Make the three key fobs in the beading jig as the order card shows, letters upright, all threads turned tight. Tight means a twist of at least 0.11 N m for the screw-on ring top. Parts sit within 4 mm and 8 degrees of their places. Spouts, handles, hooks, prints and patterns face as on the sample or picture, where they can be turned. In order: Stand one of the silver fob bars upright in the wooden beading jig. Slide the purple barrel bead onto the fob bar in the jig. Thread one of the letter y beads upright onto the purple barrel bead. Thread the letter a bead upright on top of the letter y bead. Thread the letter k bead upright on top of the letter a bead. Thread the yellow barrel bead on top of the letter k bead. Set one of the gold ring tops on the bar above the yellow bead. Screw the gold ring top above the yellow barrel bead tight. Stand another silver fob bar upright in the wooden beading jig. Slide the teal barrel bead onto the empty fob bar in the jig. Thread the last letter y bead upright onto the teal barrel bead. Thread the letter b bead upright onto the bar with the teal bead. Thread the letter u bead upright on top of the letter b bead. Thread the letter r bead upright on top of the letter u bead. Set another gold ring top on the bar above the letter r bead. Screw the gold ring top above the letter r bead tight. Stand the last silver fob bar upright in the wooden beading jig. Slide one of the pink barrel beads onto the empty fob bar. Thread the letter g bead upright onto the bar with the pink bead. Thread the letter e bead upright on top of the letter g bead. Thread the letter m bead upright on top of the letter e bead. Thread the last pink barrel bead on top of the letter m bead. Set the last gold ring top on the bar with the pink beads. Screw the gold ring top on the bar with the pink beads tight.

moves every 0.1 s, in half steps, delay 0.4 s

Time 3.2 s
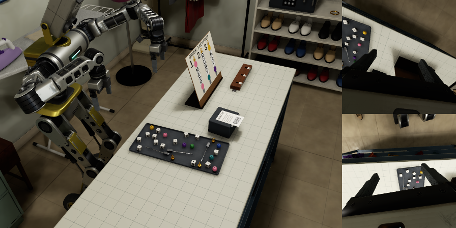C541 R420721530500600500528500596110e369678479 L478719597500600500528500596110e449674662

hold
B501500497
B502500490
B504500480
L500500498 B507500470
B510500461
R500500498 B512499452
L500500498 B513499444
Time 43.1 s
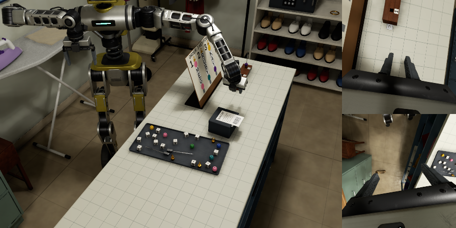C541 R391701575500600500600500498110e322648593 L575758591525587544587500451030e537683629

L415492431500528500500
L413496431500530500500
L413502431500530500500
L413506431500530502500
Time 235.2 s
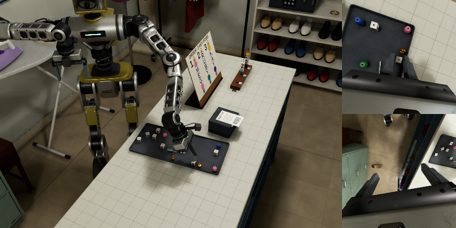C541 R388701545500600500600500506110e317648558 L517771489544588485468500405023e495697565

hold
L502500500
L502500500500500500487
hold
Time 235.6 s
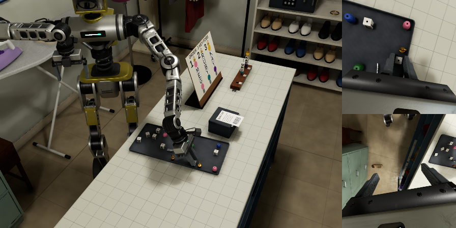C541 R388701545500600500600500506110e317648558 L517776489544588483464500407023e493701565

hold
hold
hold
L500500500500500500504
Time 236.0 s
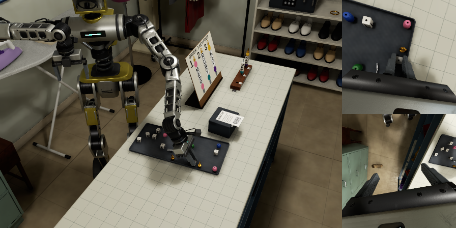C541 R388701545500600500600500506110e317648558 L517777489544588483464500407017e493701565

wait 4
L500482500
L502464502
L510448520500494500500
L520440543500488502500
L534444569502480502500
L542454589502474502500
L547460598501472504500e571464568
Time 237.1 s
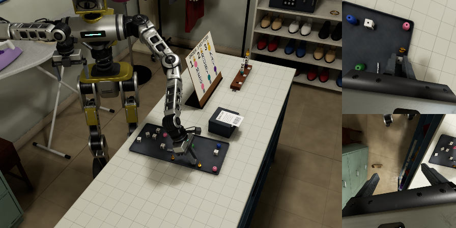C541 R388701545500600500600500506110e317648558 L517773489544588483464500407017e495699565

L548462601501472504500
L548466601502472502500
L548470601502472502500
L548470601502470502500
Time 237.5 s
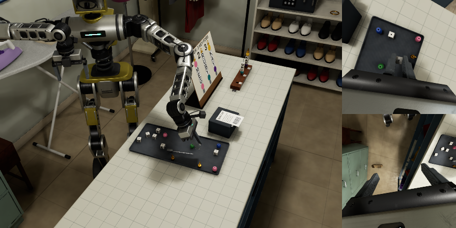C541 R388701545500600500600500506110e317648558 L524762502545589489477500403017e511691576

L548474603502470502500
L548478603502472502500
L550480603502472502500
L550482601500470502500
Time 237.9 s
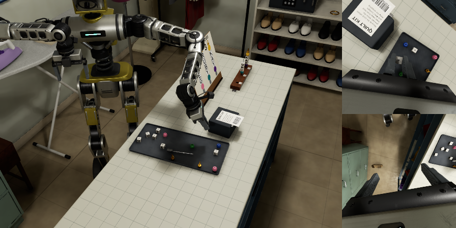C541 R388701545500600500600500506110e317648558 L534754524544590498497499400017e523685593

L550484603500470500500
L548488603502472500500
L548492603502472500500
L550494603500472500500
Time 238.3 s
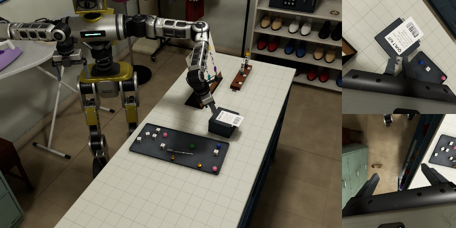C541 R388701545500600500600500506110e317648558 L544749546542590508519500402017e529682612

L550496603500472500500e492498576
Re500504500 L550498603502472498500e489502569
L550498603502472498500e488498565
L550500603500472498500e485494560
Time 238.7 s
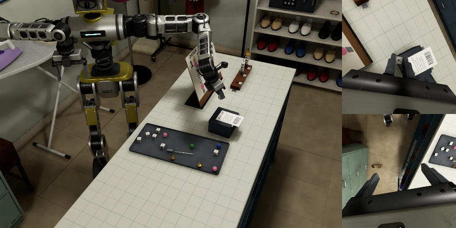C541 R388701545500600500600500506110e317648558 L555746569539591517540500408017e531680630

L548502603502472498500e484496554
L548502603502472498500e483498548
L548500601502472498500e482496543
L548500603502472498500e485496534
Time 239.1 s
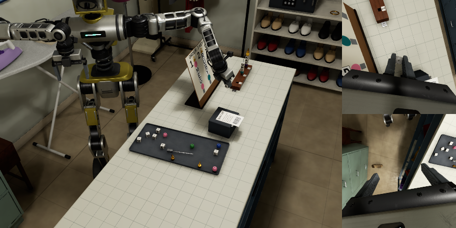C541 R388701545500600500600500506110e317648558 L566745591535590525558500419017e528679646

L548498603502472498500e486500530
L548496603502472498500
L548496603502474498500
L546494600502474498500
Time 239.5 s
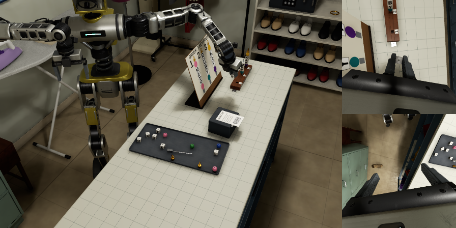C541 R388701545500600500600500506110e317648558 L576746614530590533574500433017e525679656

L541492593502476498500
L531492571500482498500e502504500
L522494545500488498500e500508500
L510496522502494498500
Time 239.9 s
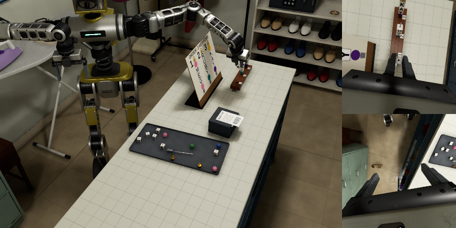C541 R388701545500600500600500506110e317648558 L586745636522589540586501450017e522678661

hold
L500500500
hold
L502500500
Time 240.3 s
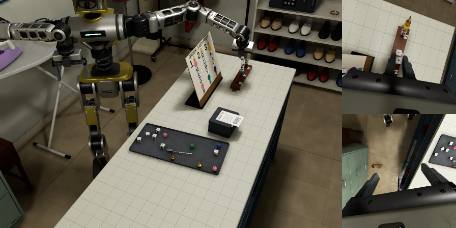C541 R388701545500600500600500506110e317648558 L593744652517589543593500463017e522679662

L506502513
L510502524
L506504520
L503508507
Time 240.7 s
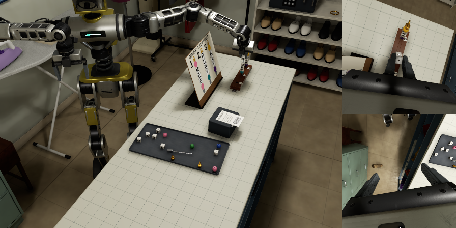C541 R388701545500600500600500506110e317648558 L594743653517588544593500463017e522679662

L500520500
L500528498
L500528498
L500524500
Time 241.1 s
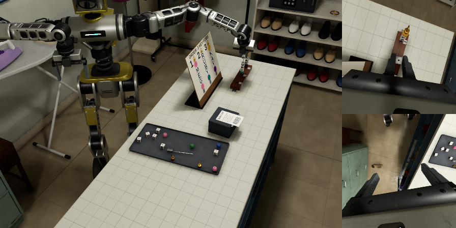C541 R388701545500600500600500506110e317648558 L595744657517588544593500463017e522679662

L500514500
hold
hold
L500500500500500500513
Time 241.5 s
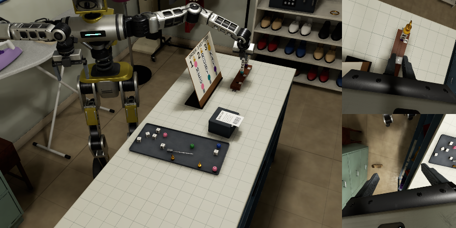C541 R388701545500600500600500506110e317648558 L595750657517588544593500463017e523680661

hold
hold
hold
L498498498
L494492487
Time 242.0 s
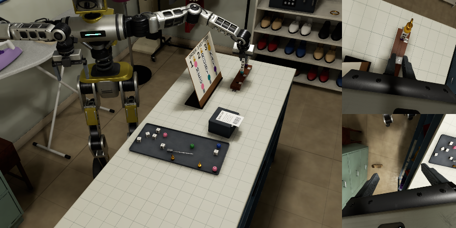C541 R388701545500600500600500506110e317648558 L595751657517588544593500463019e523681660

L489482473
L475476448498506502500e496494509
L463474428496514501500e495496513
L453486416496524501500e493496515
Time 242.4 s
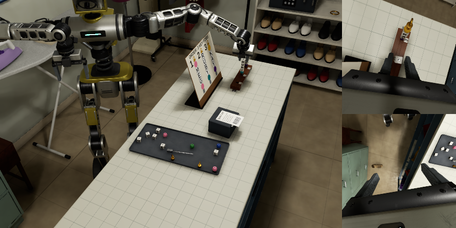C541 R388701545500600500600500506110e317648558 L595751656517588544593500463030e523681660

L447504413493532503494
L445512412493534505500
L443512414493536507500
L443512412493536507500e500504498
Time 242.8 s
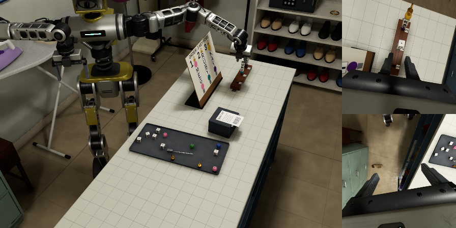C541 R388701545500600500600500506110e317648558 L589746644520589541590500457030e522679662

L443512412495536507500e506508489
L443512412495536507500e509506483
L441512412495536507500e513502476
L441514412495536507500e516504470
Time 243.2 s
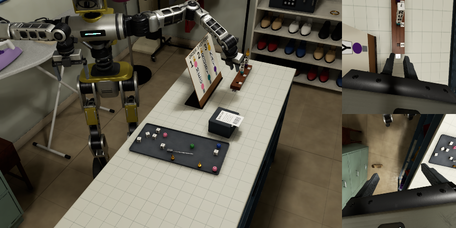C541 R388701545500600500600500506110e317648558 L577748625526592530575500434024e521678664

L441514414495536507500
L441514414496536509500
L441514412496536509500
L441514412497534507500
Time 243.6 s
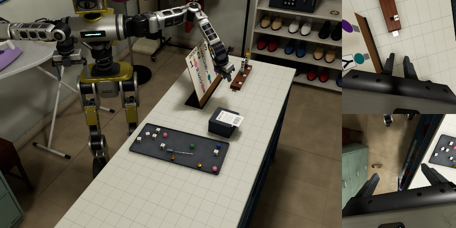C541 R388701545500600500600500506110e317648558 L564750605529594519555500416024e523679660

L441514414499534508500
L441514414499536508500
L441512414499536508500
L439512413498536510500
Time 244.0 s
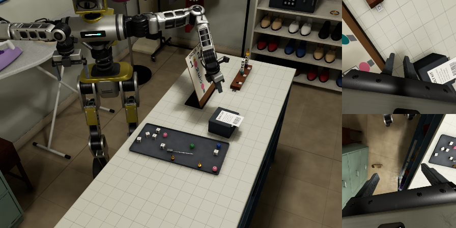C541 R388701545500600500600500506110e317648558 L552753586527596509530500405024e527680651

L439514413498536510500
L439516415500536508500
L441514415500536508500
L439514415500536508500e494502415
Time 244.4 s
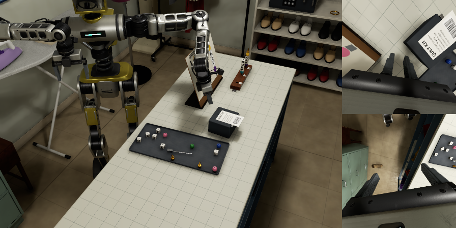C541 R388701545500600500600500506110e317648558 L539756567523597501504500400024e530680637

L439514415500536508500
L441512415503536507500
L440516417505536507500
L439516415503536507500
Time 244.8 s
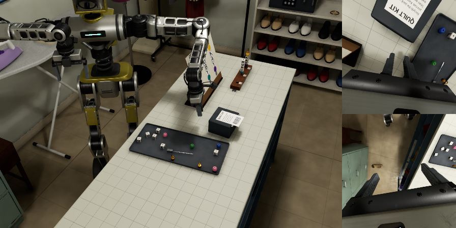C541 R388701545500600500600500506110e317648558 L525760548516599497477500403024e531682620

L439514415502536509500
L440514417505536507500
L440514417505534507500
L442514420505534505500
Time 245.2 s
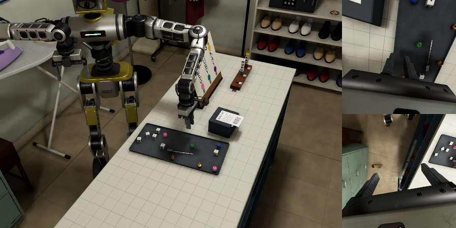C541 R388701545500600500600500506110e317648558 L512763530509600496451501413024e526683600

L447514427503532505500
L458510443501526504500
L474506465502516502500
L489502484
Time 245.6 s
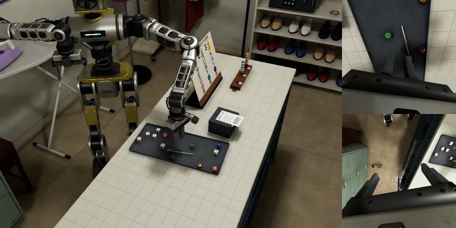C541 R388701545500600500600500506110e317648558 L499766512502600498430500428024e515687581

L497502495500502500500
L502500498
hold
hold
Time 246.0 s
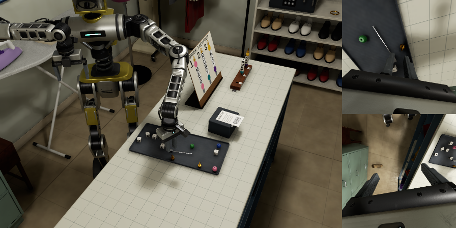C541 R388701545500600500600500506110e317648558 L491768501500600500419500441024e503691569

L503508493500498500500
L507518485
L507530483500496500500
L507536483
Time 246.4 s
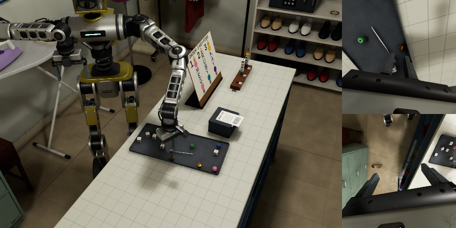C541 R388701545500600500600500506110e317648558 L491768501500600500419500441024e502691569

L504532491
L503524496498498500500
L502514500
hold
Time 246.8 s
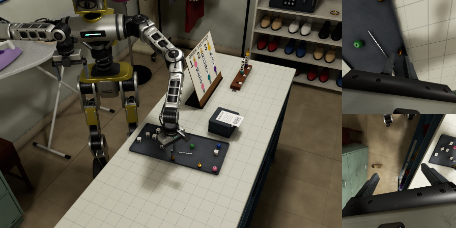C541 R388701545500600500600500506110e317648558 L493773498500600500420500439024e498694566

hold
hold
L500500498500500498476
hold
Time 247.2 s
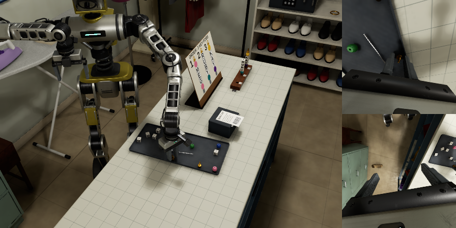C541 R388701545500600500600500506110e317648558 L493777497500600500421500439024e495697565

hold
hold
hold
hold
L500484500
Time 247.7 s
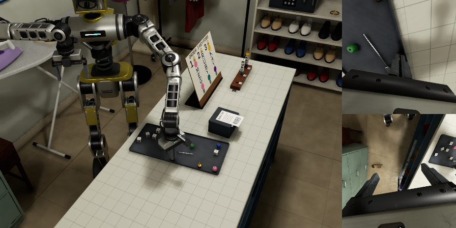C541 R388701545500600500600500506110e317648558 L493777497501600500421500439003e494697565

L501466504
L511454516502494502500
L522454535502486502500e555462533
L539462560502476502500e573462553
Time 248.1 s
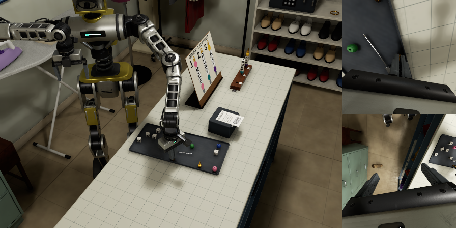C541 R388701545500600500600500506110e317648558 L493777497501600500421500439003e494697565

L554476581502470502500e582472573
L560484591504466503500e576480582
L560484591504466503500e566480584
L558484590504466503500
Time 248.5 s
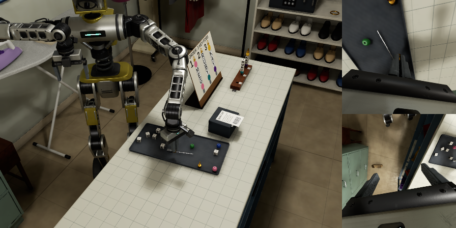C541 R388701545500600500600500506110e317648558 L496767502500600500425500433003e502691569

L558484590502466502500
L558486590502464502500
L558486590501464504500
L558486590501466504500
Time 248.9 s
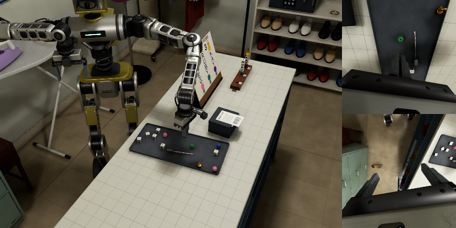C541 R388701545500600500600500506110e317648558 L509763521498600501444500417003e519686586

L560486591502466502500
L560488591504466503500
L558488590502466502500
L558488590502466502500
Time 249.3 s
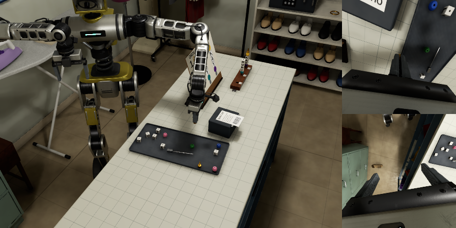C541 R388701545500600500600500506110e317648558 L522760541495600501469499405003e528683607

L558486590500466502500
L558488590500466502500e490498586
L558488590502464500500e485500579
L560488591502464500500e482498572
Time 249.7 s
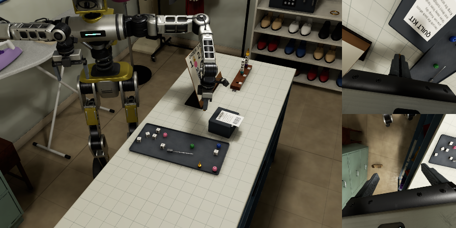C541 R388701545500600500600500506110e317648558 L535757561493600500494500400003e531681627

L560486591500466500500e479496565
L560488593500466500500e476496563
L558488590500466498500e478498553
L558486590502466498500e477498547
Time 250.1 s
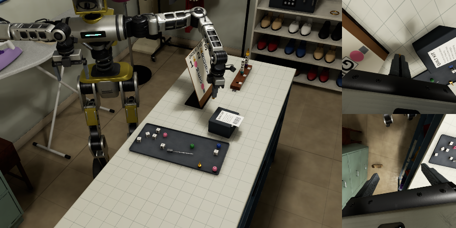C541 R388701545500600500600500506110e317649558 L547755581493600498521500402003e528680645

L560486591502464498500
L560486591502464498500
L560484591502466498500
L558484590503466496500e488502520
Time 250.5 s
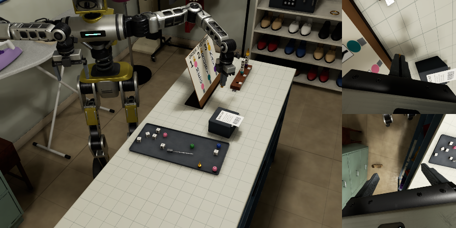C541 R388701545500600500600500506110e317648558 L560752601494600496545500411003e523679659

L560484593503466496500
L560484591503466496500
L560484591505464497500
L559484588505466497500
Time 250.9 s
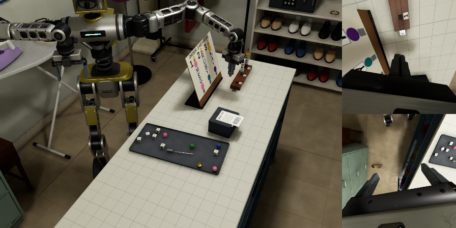C541 R388701545500600500600500506110e317648558 L573748621495600496567500426003e520678665

L553484583505468497500
L541488565505476497500
L527492542502484498500
L513496519502492498500
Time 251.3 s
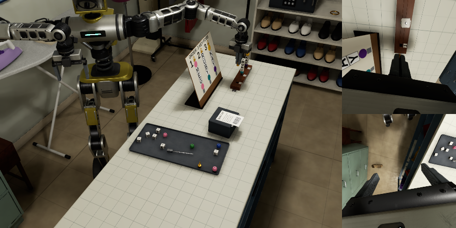C541 R388701545500600500600500506110e317648558 L586745641498600498584500446003e519678666

L505500505
hold
hold
hold
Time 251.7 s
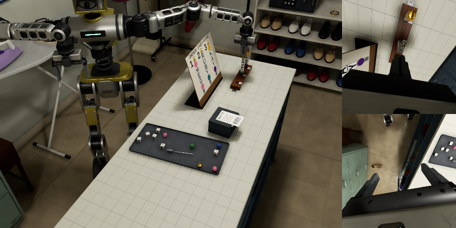C541 R388701545500600500600500506110e317648558 L594743653500600499592500461003e522678661

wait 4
L501504504
L504508511
L506510509
L505506507
L502504502
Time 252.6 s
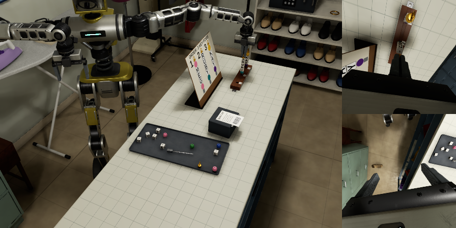C541 R388701545500600500600500506110e317648558 L594743653500600500592500461003e522678661

L500504500
L500506500
L500506500
L500504500
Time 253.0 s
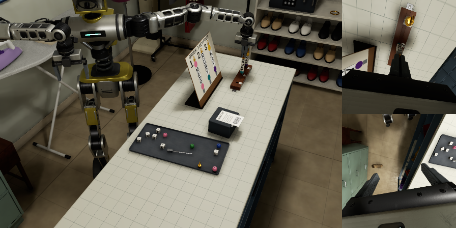C541 R388701545500600500600500506110e317648558 L595744655500600500592500461003e523680659

L500504500500508500500
L500502500500546500500
Re500500500 L500502500500588500500e500510500
L500502500500608502500
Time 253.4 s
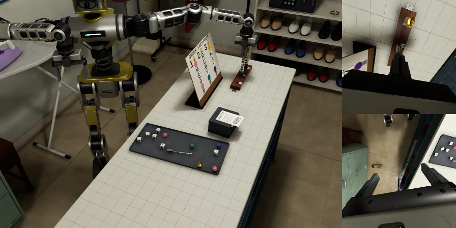C541 R388701545500600500600500506110e317648558 L595745655500600500592500461003e523680659

L500502500500612502500
L498502498500612500500
L498502498500612500500
L500502500500612502500
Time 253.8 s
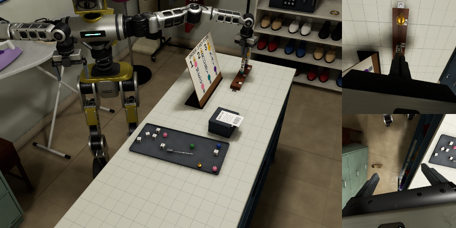C541 R388701545500600500600500506110e317648558 L595746655501600500574500433003e523681659

L500502500500612502500e501510496
L498502500500612500500
L498502500500614500500
L498502500502614500500
